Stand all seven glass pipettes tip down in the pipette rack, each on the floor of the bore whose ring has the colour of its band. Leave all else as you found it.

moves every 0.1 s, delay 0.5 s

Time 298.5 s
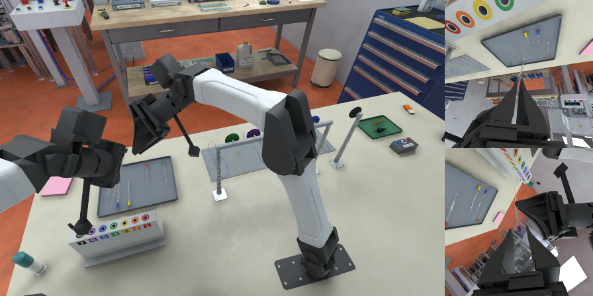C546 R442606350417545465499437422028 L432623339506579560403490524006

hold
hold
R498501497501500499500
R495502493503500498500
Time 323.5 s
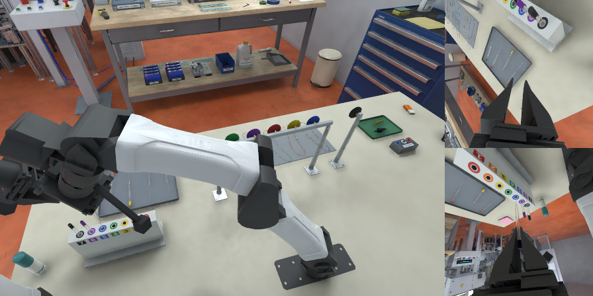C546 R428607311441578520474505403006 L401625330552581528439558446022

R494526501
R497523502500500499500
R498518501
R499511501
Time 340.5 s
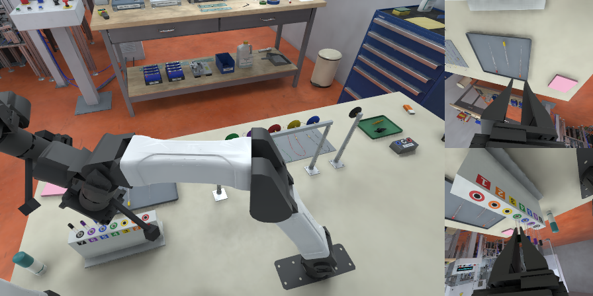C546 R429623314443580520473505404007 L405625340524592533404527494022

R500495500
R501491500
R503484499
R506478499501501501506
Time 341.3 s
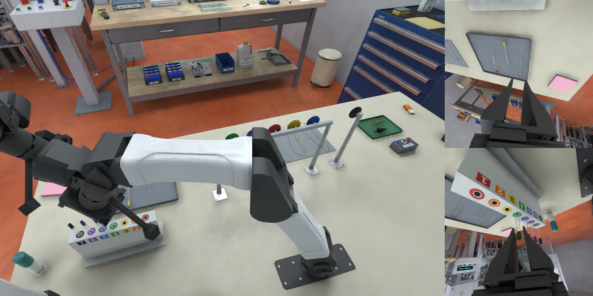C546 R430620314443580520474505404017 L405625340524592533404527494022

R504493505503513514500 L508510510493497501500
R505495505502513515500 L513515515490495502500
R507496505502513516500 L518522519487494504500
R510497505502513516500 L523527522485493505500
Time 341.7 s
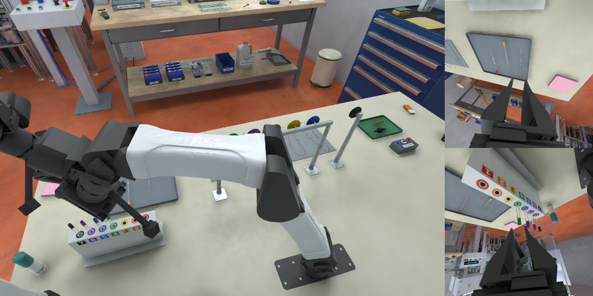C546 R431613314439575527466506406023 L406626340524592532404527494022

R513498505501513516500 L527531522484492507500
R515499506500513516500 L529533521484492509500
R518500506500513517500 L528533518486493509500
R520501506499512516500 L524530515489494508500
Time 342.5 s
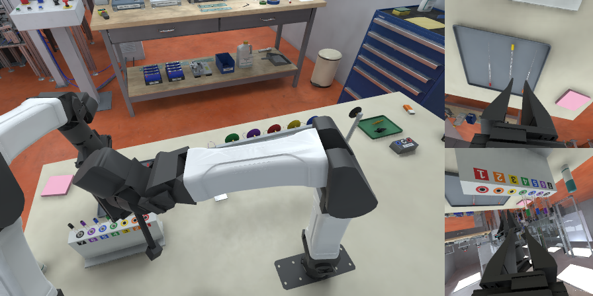C546 R439610318429547552437490423023 L420642353509600504404510473022

R505500501500502504500 L500501500499500500500
R502500501500501502500
L500501500
hold
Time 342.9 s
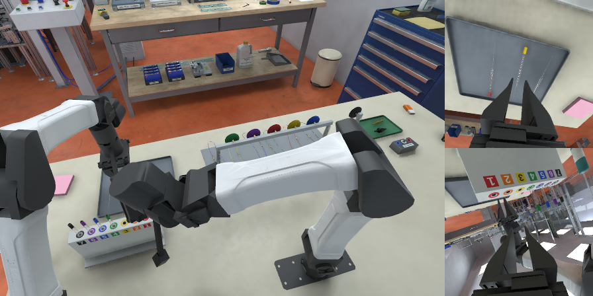C546 R446611320429535560431478431023 L425649356502600498405501469022

L499501500500500500492
L498503502
L497506504
L495510507
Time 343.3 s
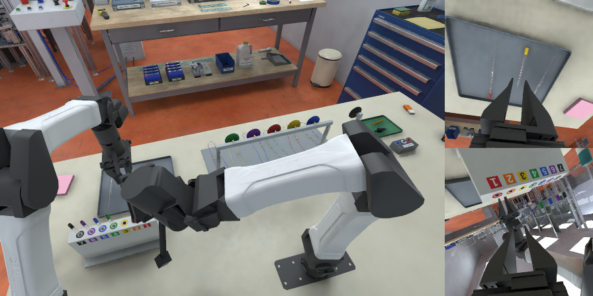C546 R447611320429533561430476432023 L426649356502600497405501469022

L493514509500500501500
L493516509
L495517507
L497517504
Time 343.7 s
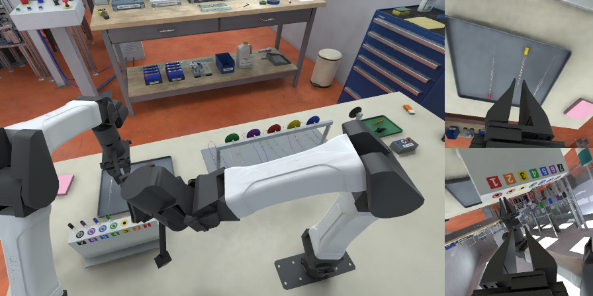C546 R447611320429533561430476432023 L425650357502600497405501469014

L498515502
L499511501
L499507500
L499504500
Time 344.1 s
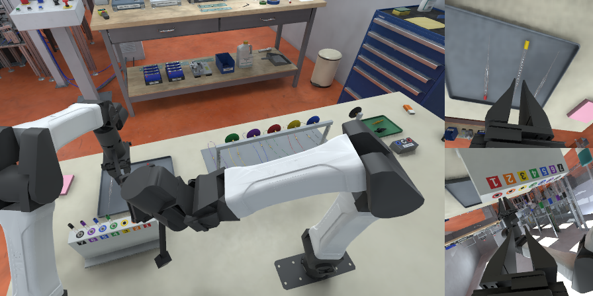C546 R447611320429533561430476432023 L423656360502600497405501469014

hold
L499502500499500500493
hold
hold
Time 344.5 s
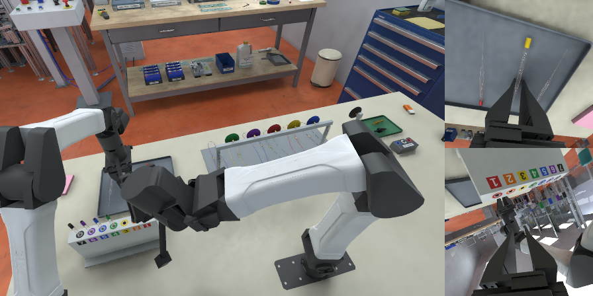C546 R447611320429533561430476432023 L422660360502600497405501469014

hold
hold
hold
L500497500
L500491500500500500500
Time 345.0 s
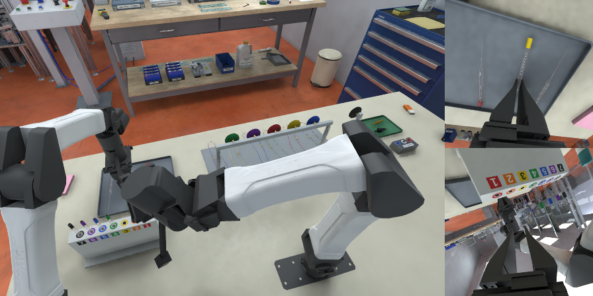C546 R447611320429533561430476432023 L422660360502600496405501469006

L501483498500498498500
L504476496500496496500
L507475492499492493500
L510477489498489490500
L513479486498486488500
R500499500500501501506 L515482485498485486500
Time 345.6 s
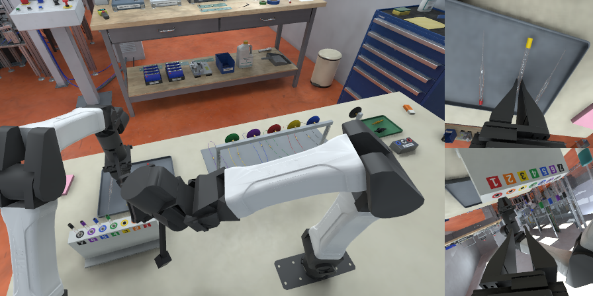C546 R447611320429533561430476432023 L423657360503600496405501468006

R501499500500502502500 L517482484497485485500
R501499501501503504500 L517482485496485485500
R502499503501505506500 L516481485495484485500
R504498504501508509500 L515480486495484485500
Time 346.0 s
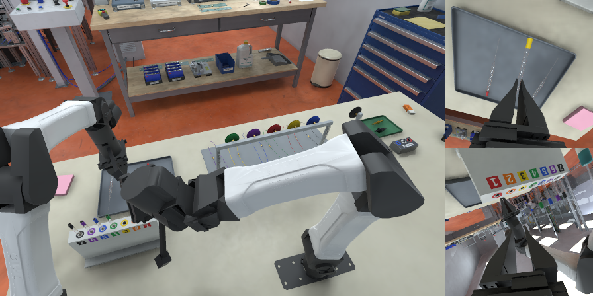C546 R447611320429533561430476432023 L426648356514599496411511456006

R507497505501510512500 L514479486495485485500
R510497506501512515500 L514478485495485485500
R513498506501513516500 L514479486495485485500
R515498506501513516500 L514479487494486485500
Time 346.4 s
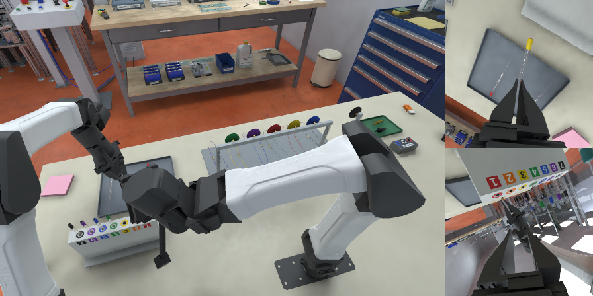C546 R448611321430530564429474435029 L432642350534594496425524439006

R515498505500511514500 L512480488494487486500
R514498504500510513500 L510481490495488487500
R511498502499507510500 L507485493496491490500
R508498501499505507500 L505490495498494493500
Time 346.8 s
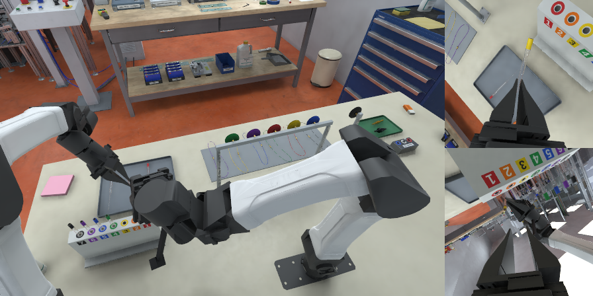C546 R451611323436518575425462445029 L437634345552585499444533424006

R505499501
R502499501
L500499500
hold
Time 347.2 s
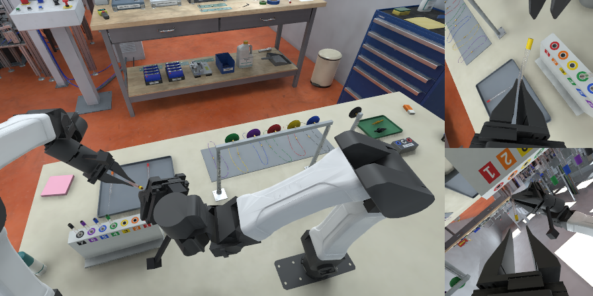C546 R457611324444508583426451455029 L441627341565576502462535414006

hold
R498498502500501499500
R495498503500502497500
R491499505500503495500
R489500509499504494500
R488502512499504495500
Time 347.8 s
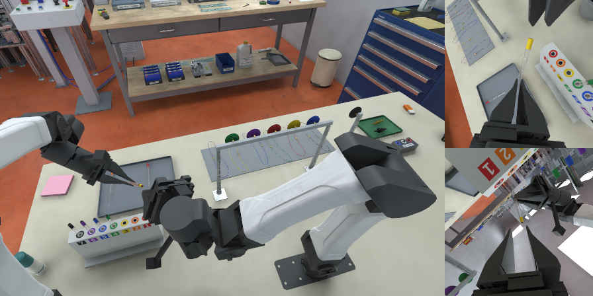C546 R458611324446507584426448457029 L442626340567574503465535413006

R488505513500503496500
R489507513
R490507512
R492505510
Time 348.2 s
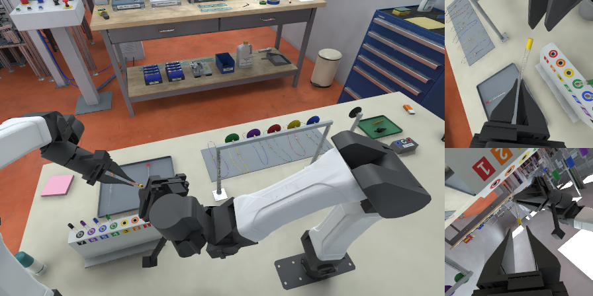C546 R455610326449511585422452459029 L442626340567574503465535413006

R494503507
R496502504
R498501501
hold
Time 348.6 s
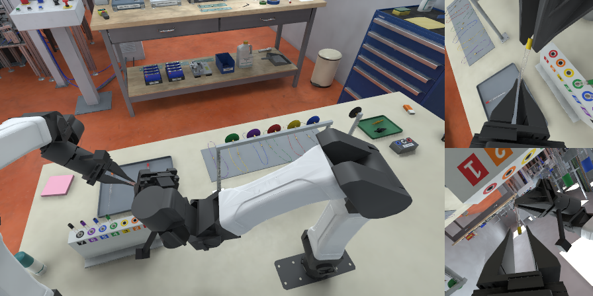C546 R451612331451512587419455461029 L442626340567574503465535413006

R499500500500500500479
hold
R499500501
hold
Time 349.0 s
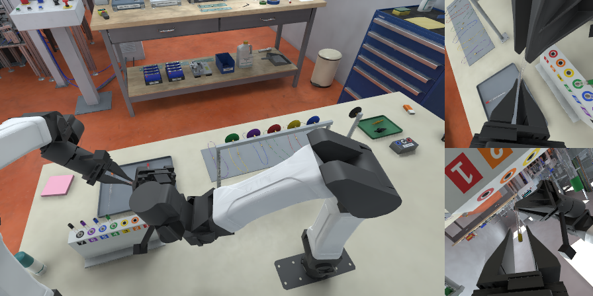C546 R449613333451512587419455461029 L442626340567574503465535413006

hold
hold
L500499500499500500512
hold
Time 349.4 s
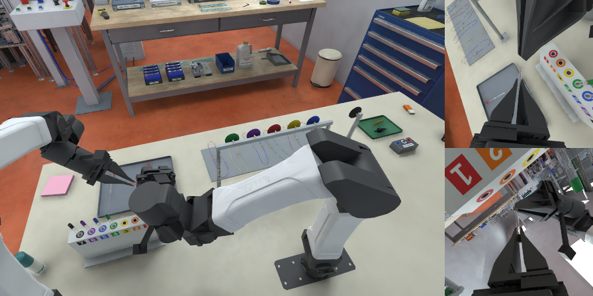C546 R449613333452512587419455461006 L442626340567574503465535413006

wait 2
L499498500500500499504
L495495500
L490491499501501501500
L485489499502502502500
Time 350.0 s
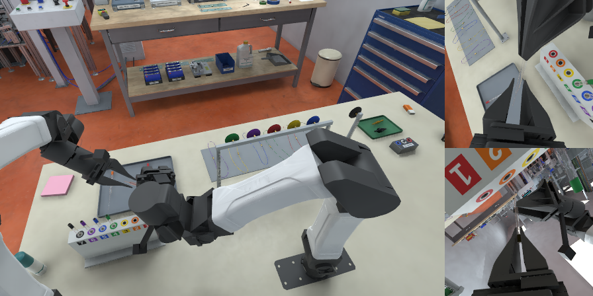C546 R449613333452512587419455461006 L442626340567574502465535413018

R500500500500499499500 L482493498503504505500
R500498499500498498500 L479500498505507508500
R500494497499495495500 L478507498507510511500
R500489496499492492500 L477513498508513513500
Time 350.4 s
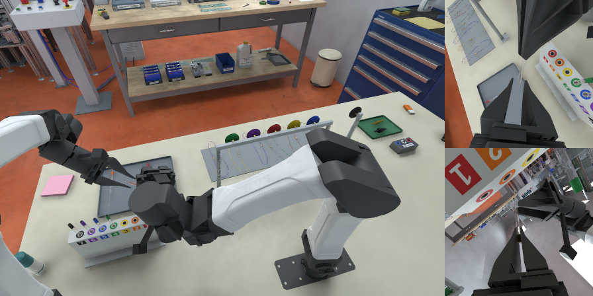C546 R449613333452512587419455461006 L440624340567574503465535413022

R501485494499488489500 L476516498508514513500
R502484493499486487500 L475517499508515514500
R501483491498485485500 L475516500507515514500
R500485491498485485500 L475515501507515514500
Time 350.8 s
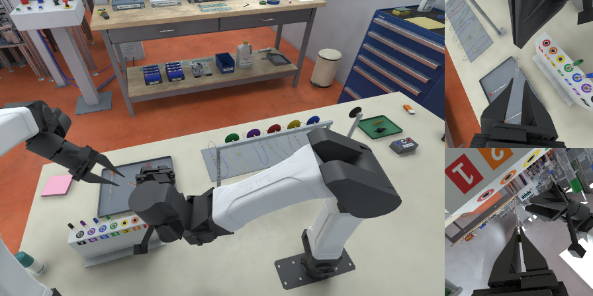C546 R449612332449514585419457459006 L433624340560580502455537419022

R499485490498484485500 L475514501506514513500
R499485490499484485500 L475512501505513513500
R498485490499484485500 L479509501504511510500
R498486490499485485500 L485506501503508507500
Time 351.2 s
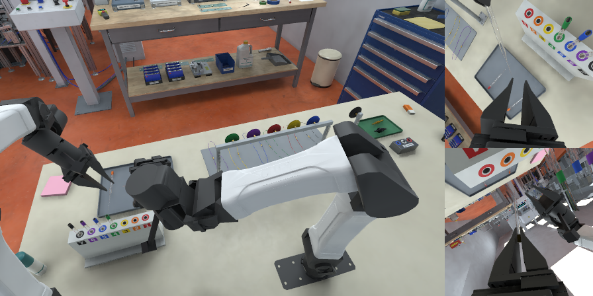C546 R449606330439524575422468446006 L424629339546589501434535433022

R497488490499485484500 L491504501501505504500
R496488489499485484500
R495489488499485484500
R494490487499485485500
